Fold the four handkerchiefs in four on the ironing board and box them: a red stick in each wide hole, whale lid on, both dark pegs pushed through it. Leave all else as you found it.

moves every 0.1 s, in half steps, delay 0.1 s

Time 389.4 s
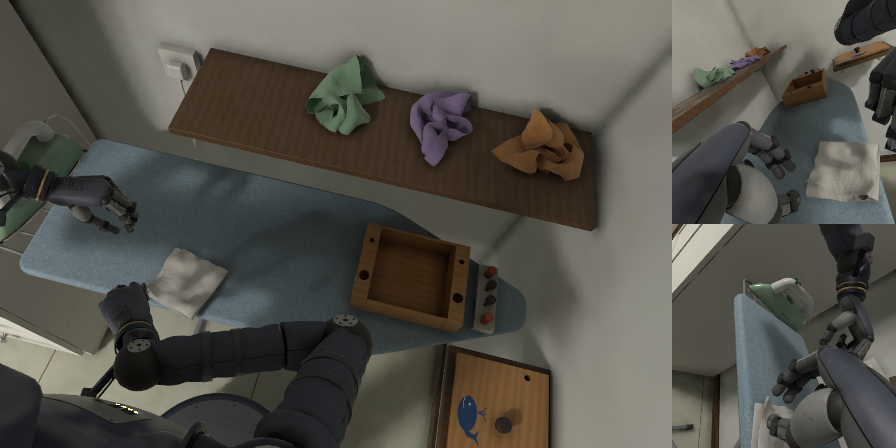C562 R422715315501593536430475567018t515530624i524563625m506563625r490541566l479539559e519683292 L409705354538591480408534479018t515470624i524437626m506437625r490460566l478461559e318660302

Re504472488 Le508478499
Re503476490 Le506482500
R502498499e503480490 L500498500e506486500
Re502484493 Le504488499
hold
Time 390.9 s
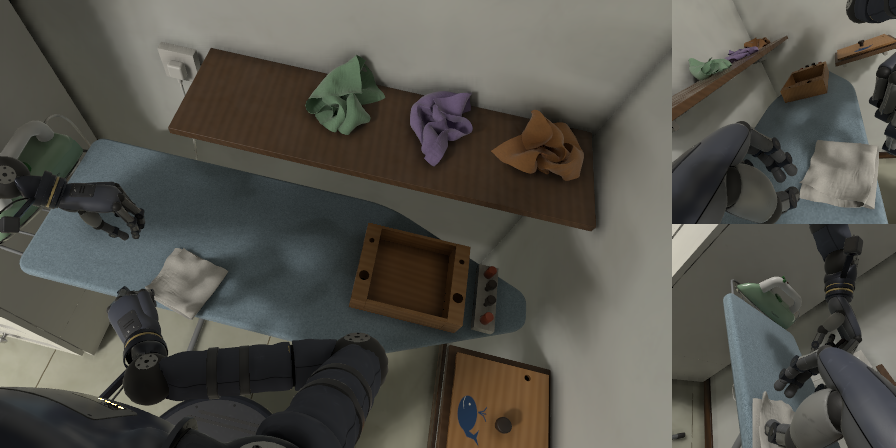C562 R426716313496591542438464570033t515523624i524571625m506571625r490541566l479539559e524680282 L415709351533592479408527473010t515466624i524441625m506441625r490460566l478461559e322656302

R527512486516518520500e524516450 L536526476492486512500t501498500i500501500m500501500r501500500l501500500
R524516489516518520500 L535526479493486511500t501489497i499506499m500505498r500499498l501500499
R522518492516516520500 L533526479493488511500t500503501i501499501m500499501r500500501l500500501
R520520497516516520500 L531526480493488511500
R516520498516518520500 L530526482494488513500t499506502
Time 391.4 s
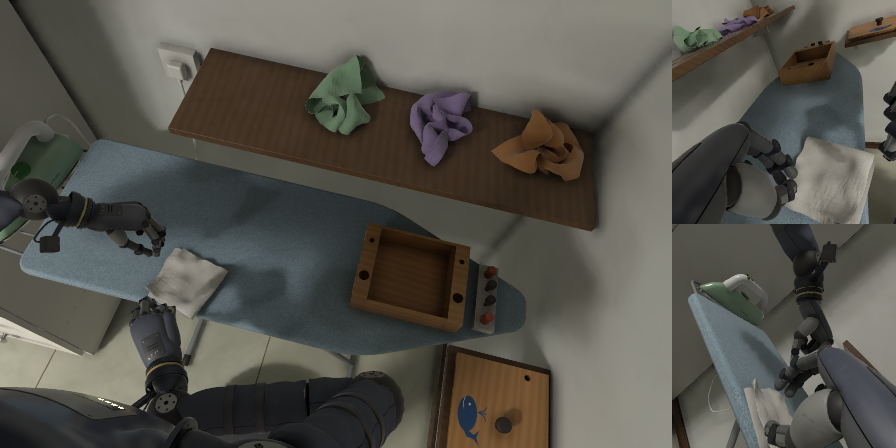C562 R432720311487582556458444572033t515523624i524571625m506571625r490541566l479539559e529684268 L424716345526594476409515461004t516462624i524443625m506443625r490460566l479461559e325659305

R511520502515520518500 L526526484493488511500
R508522505516520515500 L523526487493488509500
R505524509518520513500 L519528487494492507500
R506526511519522510500 L517530487496492506500
R506530515519522510500e460520489 L515530488496492506500
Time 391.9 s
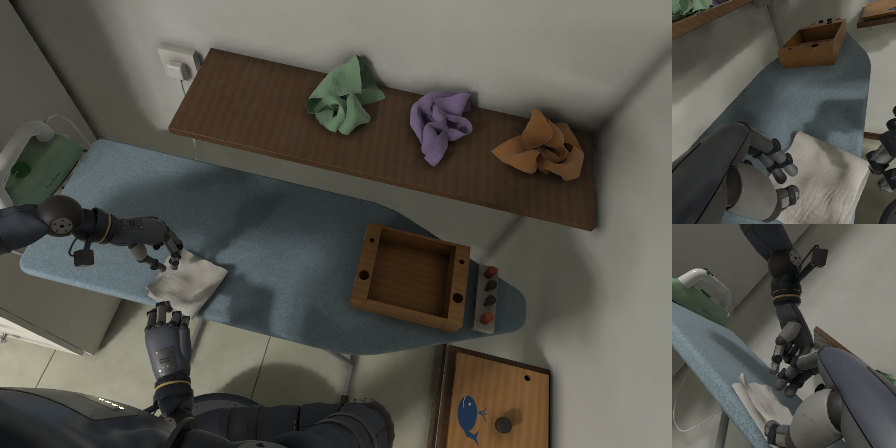C562 R435726313489569571481428567033t515523624i524571625m506571625r490541566l479539559e524690260 L430724341521594473413505451007t515465624i524442625m506442625r490460566l479461560e330664306

R504532518516522509500 L515526488496494506500
R504528518515520507500 L512524491497494503500
R502524516514516508500 L508520493497494503500
R500520513510512505500 L504516494
R500514511506510504500 L503512497499498503500
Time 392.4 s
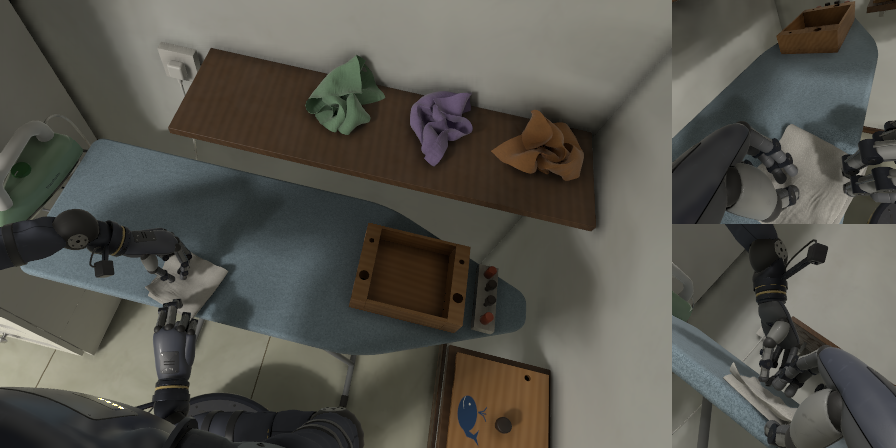C562 R436733318497558581497419558033t515523624i524571625m506571625r490541566l479539559e513694258 L433730338518594471415500447007t515465624i524442625m506442625r490460566l479461560e333668305

R500508506 L502506499
hold
hold
hold
R499500498502500499500 L500500500
L500504500
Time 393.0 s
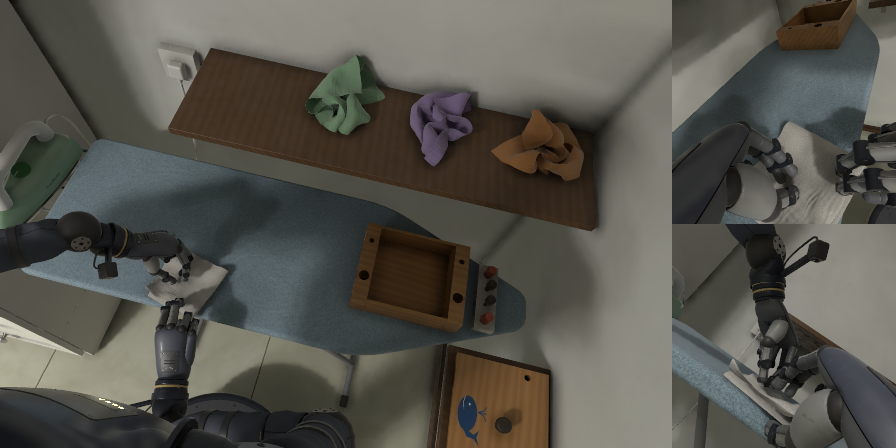C562 R436734318498557582499418557033t515523624i524571625m506571625r490541566l479539559e511694258 L433731338518594471415500447007t515465624i524442625m506442625r490460566l479461560e334668305

L500506500
L500506500
L500506500
L500506500
L500506500
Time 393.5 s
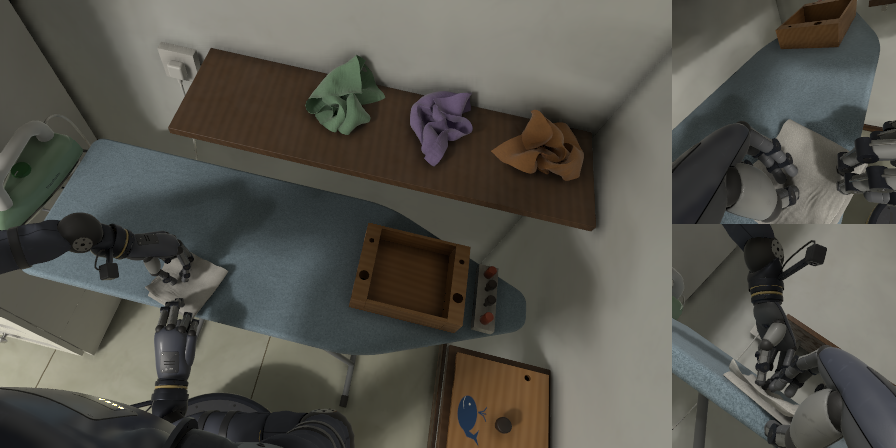C562 R436734318498557582499418557033t515523624i524571625m506571625r490541566l479539559e511694258 L433732338518594471415500447007t515465624i524442625m506442625r490460566l479461560e334669305

L500506500
L500506500502500499500
L500506500
L499506498
hold
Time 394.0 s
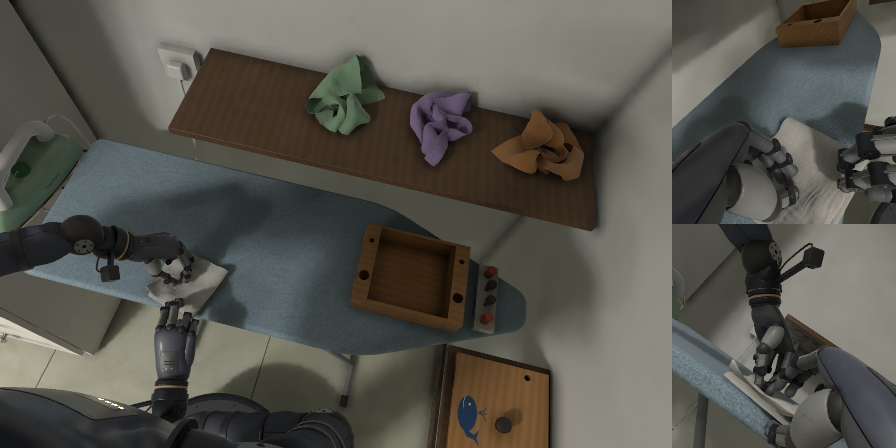C562 R436734318498557582499418557033t515523624i524571625m506571625r490541566l479539559e511694258 L433734338519594472415501447007t515465624i524442625m506443625r490460566l479461560e334669305

hold
R501500502
R500500504 Lm500499501
R501500508
R502498510497500499500 Lm500498501
R502498512
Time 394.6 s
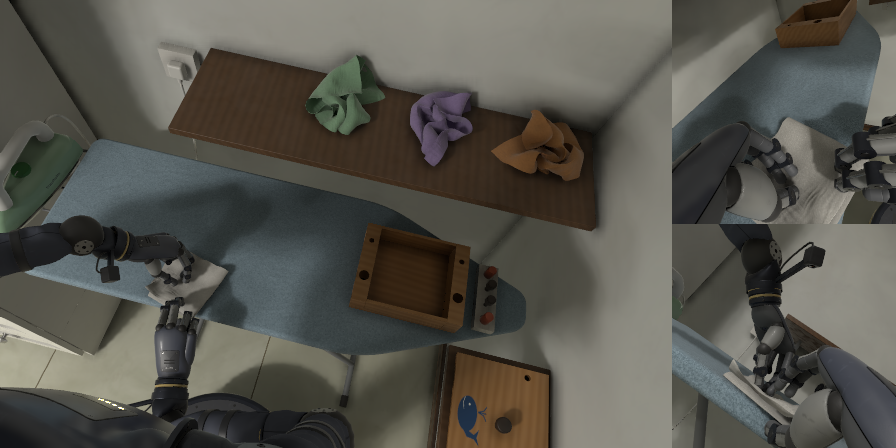C562 R436734319498557582499418557033t515523624i524571625m506571625r490541566l479539559e511694259 L433734338519594472415501447007t515465625i524442625m506443625r490460566l479461560e334669305

R502498510
R502496510
R501494508
R500492506 Lm501498501
R500492504
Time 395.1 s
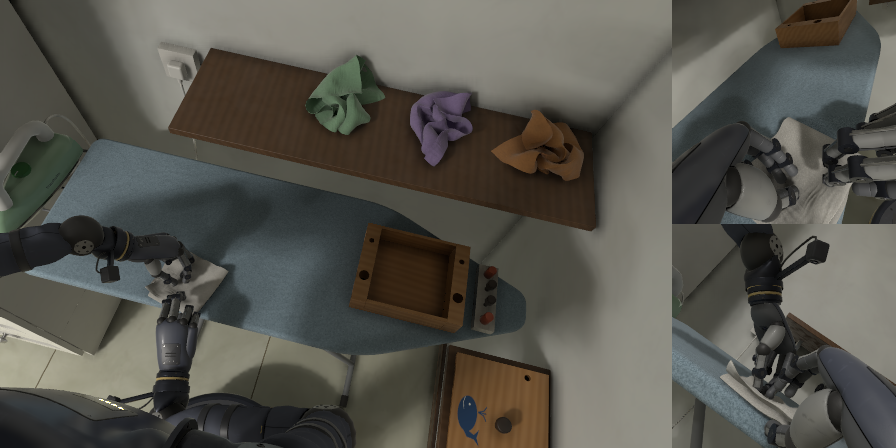C562 R436733322498558582499418558033t515523624i524571625m506571625r490541566l479539559e512694260 L433734338519594472415501447007t515465625i524442625m506443625r490460566l479461560e334669304

R500492504
R502492506
R503492507
R503492509 Lm500498502
R503494509
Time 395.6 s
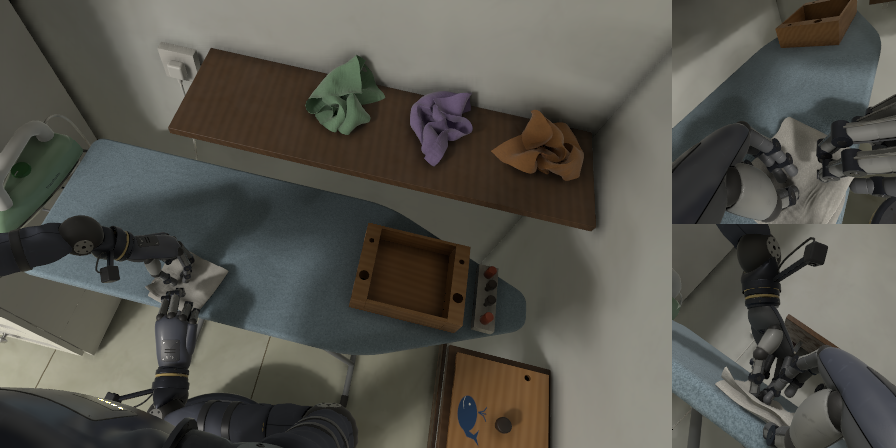C562 R436731323498558581499419558037t515519625i524571625m506571625r490541566l479539559e512693261 L433734338519594472416501446008t515465625i524442625m507442625r490460566l479461560e334669304

R503496509t500506499 L500502500
Rt499508499 Lm499498501
Rt499510499
Rt499511499
Rt499512498 Lm500498501
Rt499513498 L500504500
R503500507t499508499i500497500m500497500
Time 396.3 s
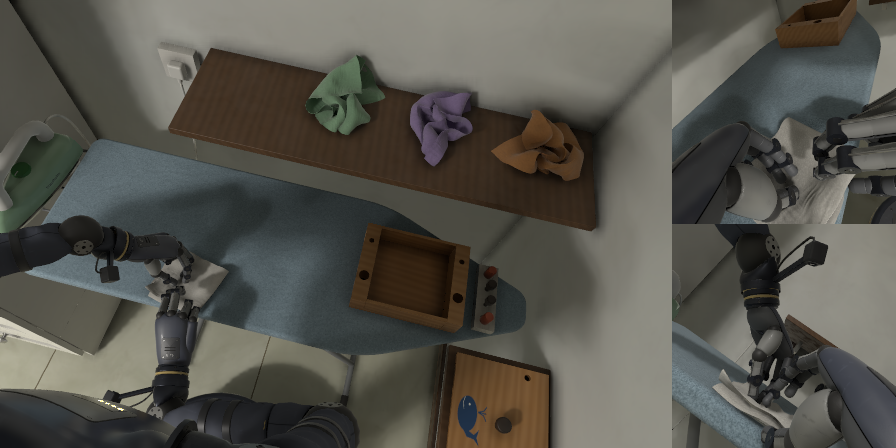C562 R436730323498559581499419559039t516517625i524571625m506571625r490541566l479539559e513693261 L433734338519594472415501447008t515465625i524442625m506442626r490460566l479461560e334669305

R503500507497500499500t499504499i500496500m500495500
R502502506491500499500i500496500
R501504504489500500500t499503499i500496500m500495500 Lm500498500
R501504502487500500500t499502500i500496500m500495500e507498506
R503504501487500499500i500496500m500495500
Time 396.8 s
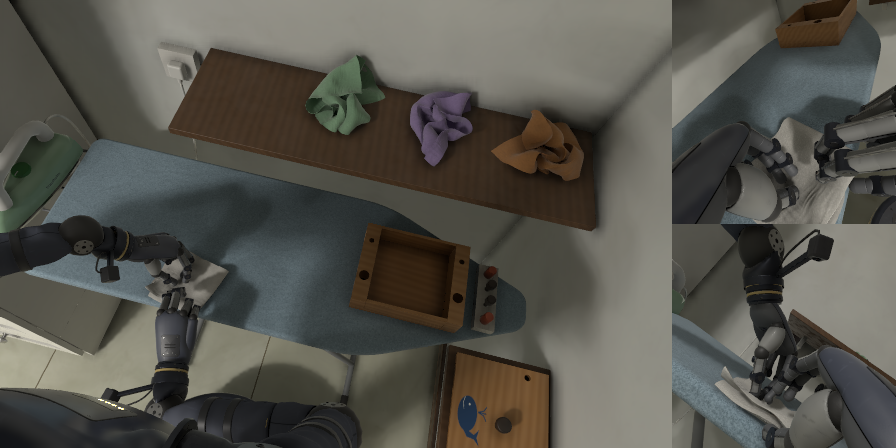C562 R436731324498565576499424565030t515519624i524565625m506564625r490541566l479539559e514693261 L433734338519594472415501447008t515465625i524442625m506442625r490460566l479461560e334669305

R502504499487500499500i500496500m500495500 Lm501498501
R499504498487500500500i500496500m500495500
R499504496487500500500i500496500m500495500
R499504498487500499500i500495500m500495500
R502504499487500499500i500495500m500495500 Lm500498502
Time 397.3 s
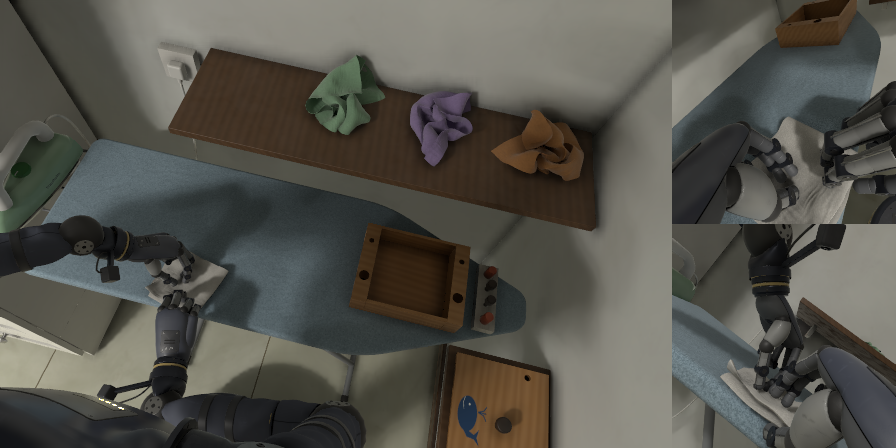C562 R436732323499574567498433574023t515520624i524559625m506557625r490541566l479539559e515693261 L433734338518594472415501447008t515465625i524442625m507442625r490460566l479461560e334669305

R500504500487500500500i500495500m500495500
R499504498487500500500i500495500m500495500
R499504498487500499500i500495500m500495500
R499504498487500499500i500495500m500495500
Ri500495499m500496500 Lm499497501
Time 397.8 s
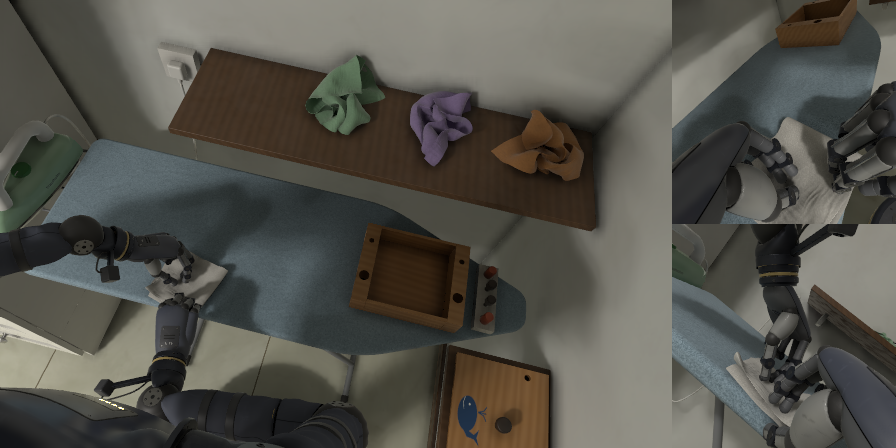C562 R436734322499582558498442582016t515520624i524552626m506549626r490541566l479539559e516693261 L433734338519594472416501447007t515465625i524442625m507442625r490460566l479461560e334669305

Rt500508499i499497499m500498499
Rt501521496i498493497m499493496r500500498l500500498
Rt500509500i500498500m500499500r500499500l500500501
Rt500505501l500500501
Rt500507499i499499500m499497499r500500501l500500501
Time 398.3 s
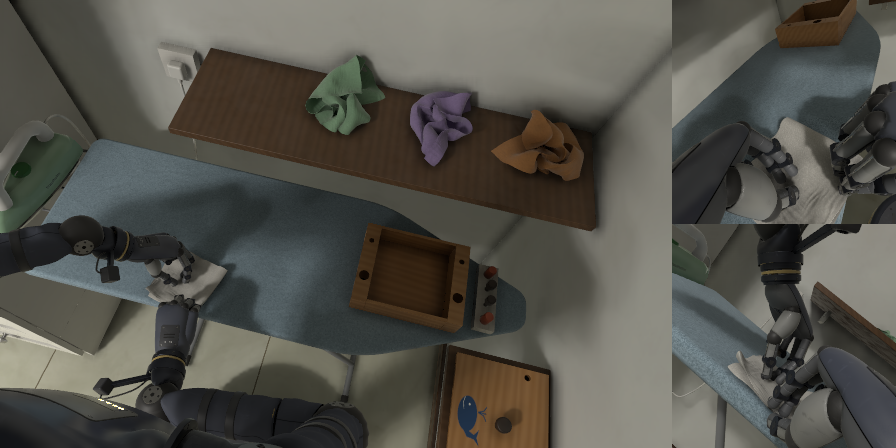C562 R436734322499582557498443582002t515530624i524547625m506546625r490540566l479539560e516693261 L433734338519594472415501447008t515465625i524442625m506442625r490460566l479461560e334669305

Rt502520494i497492497m498491495r500501498l500500497 Lm501498502
Rt503531487i495486493m498486491r500500497l501500497
Rr500500497
Rt503530487i495486493r500500497l501501497
Rr500500497 Lm500497501
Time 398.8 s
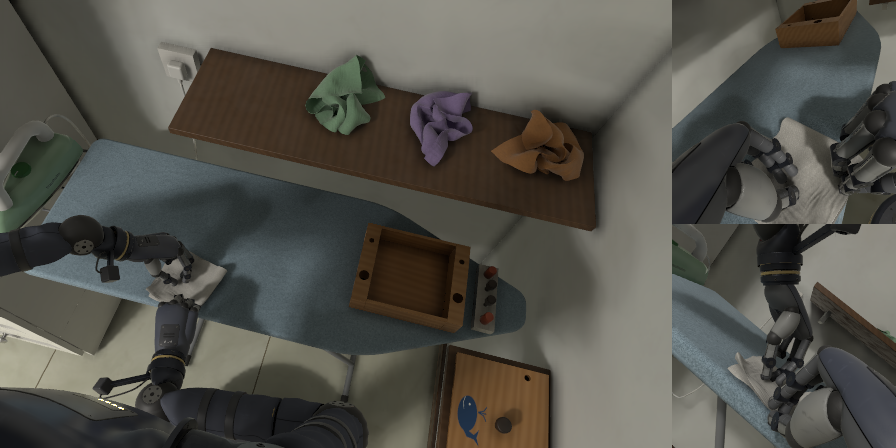C562 R436734322499582557498443582000t516534624i523547625m506546625r490540562l479539556e516693261 L433734338519594472415501447007t515465625i524442625m507442626r490460566l479461560e334669305

R502502499i495485493r500500497
Rt503529487r500500497l500500498 L496496501
Rt502529487l500500498 L487484505498500501500
Rt503524489i495488494r500501497l500500498 L479468512
Rl500501498 L471456515m500501499
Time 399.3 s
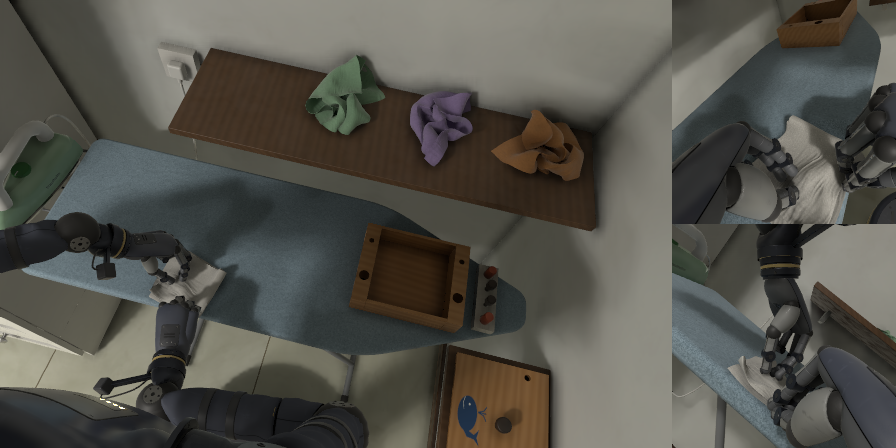C562 R436734322499582557498443582000t515540622i523545624m505541622r491540558l479540553e516693261 L430730339518594471416500447009t515465625i524442625m507440626r490460566l479461560e332667305

L466452517497500499500m500502499
Rr499501499 L464454518495500498500
Rl500501499 L462456518495502498500
Rr499501499 L459458522494502496500
Rr500502499 L457460522494500496500
